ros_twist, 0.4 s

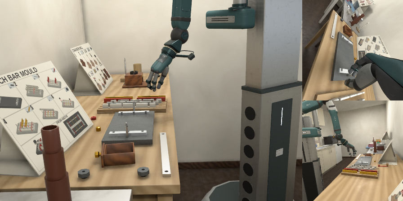R 63 510 128, 27 10 -96, -36 93 0, 20, tips 15 29 125, 21 64 126, 4 65 125. Base. Camera -1042 1132 412, 85 -46 -26, -49 -87 -5

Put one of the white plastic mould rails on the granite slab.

twist: {linear: {x: 0.000, y: 0.000, z: 0.000}, angular: {x: 0.00, y: 0.00, z: 0.00}}
gripper: {position: 0.020}
thumb: {thumb_x: 0.000, thumb_y: 0.000, thumb_z: 0.000}
index: {index_x: 0.000, index_y: 0.000, index_z: 0.000}
middle: {middle_x: 0.000, middle_y: 0.000, middle_z: 0.000}
cmd_vel: {linear: {x: 0.312, y: 0.026}, angular: {z: 0.431}}
